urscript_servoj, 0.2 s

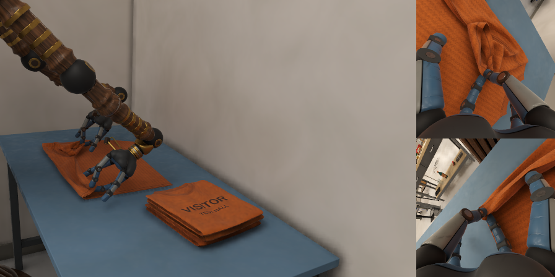R joints 25 44 -91 36 78 -106 18, 463 -248 841, -82 0 -58, 58 0 -82, 0, tips 0 -8 180, 116 0 177, 0 11 178, -115 0 177. L joints 10 34 -24 39 17 -109 5, 573 252 846, -61 1 -79, -79 0 61, 0, tips 0 7 180, 115 0 177, 1 -10 179, -115 0 177. Torso joints 613. Base. Camera 21 -1631 1489, 53 79 -30, 84 -54 7
servoj([0.4417, 0.7658, -1.5934, 0.6359, 1.3542, -1.8427, 0.3226]) # right
rq_move(255) # right
set_thumb([0.000, -0.008, 0.180]) # right
set_index([0.116, 0.000, 0.177]) # right
set_middle([0.000, 0.011, 0.178]) # right
set_ring([-0.115, 0.000, 0.177]) # right
servoj([0.1817, 0.6005, -0.4228, 0.6776, 0.3000, -1.8966, 0.0900]) # left
rq_move(255) # left
set_thumb([0.000, 0.007, 0.180]) # left
set_index([0.115, 0.000, 0.177]) # left
set_middle([0.001, -0.010, 0.179]) # left
set_ring([-0.115, 0.000, 0.177]) # left
set_torso([0.613])
set_base([0.000, 0.000, 0.0000])

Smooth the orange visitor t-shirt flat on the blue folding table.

servoj([0.4533, 0.7638, -1.5969, 0.6512, 1.3506, -1.8456, 0.3295]) # right
set_thumb([0.000, 0.023, 0.156]) # right
set_middle([0.000, -0.029, 0.145]) # right
servoj([0.1804, 0.6006, -0.4225, 0.6781, 0.3007, -1.8984, 0.0913]) # left
set_thumb([0.000, -0.026, 0.156]) # left
set_middle([0.000, 0.032, 0.144]) # left
set_base([0.000, 0.000, -0.0002])
